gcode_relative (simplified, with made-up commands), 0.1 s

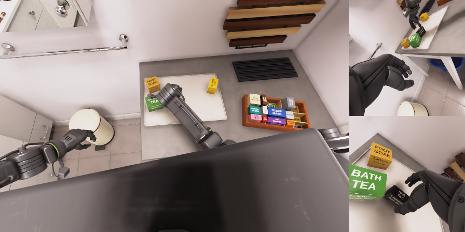R 494 -76 81, 0 0 -100, 91 -41 0, 63, tips 13 2 105, 20 77 105, 5 77 106, -8 34 56, -17 33 50. L 323 285 140, 8 -6 -99, -78 61 -10, 12, tips 13 -26 105, 20 -52 105, 6 -51 105, -9 -34 56, -18 -33 50. Base. Head -12 66. Camera 111 -10 730, 40 -8 -91, -20 -98 0

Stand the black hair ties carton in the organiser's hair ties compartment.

T1 G91 G1 X-0.2 Y-1.1 Z0.0
T2 G91 G1 X0.0 Y0.0 Z0.0 A0.0 B0.0 C0.0 S12.1
